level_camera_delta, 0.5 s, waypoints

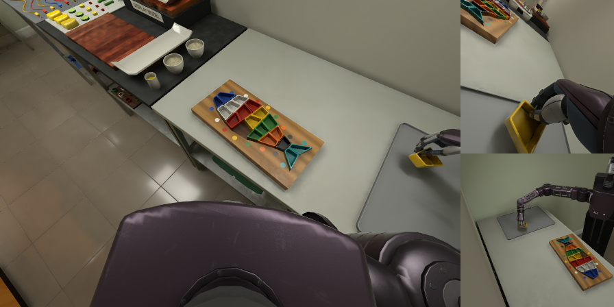R 592 431 202, -2 100 5, -42 -5 91, 0, tips 13 35 105, 20 46 105, 5 45 105, -8 34 49, -18 33 44. Base. Camera 501, 0 91 41, 100 0 0

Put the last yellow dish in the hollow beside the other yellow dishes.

R445485552500469500500t502516493i498493497m500492496r500501498l500501499 B500500500
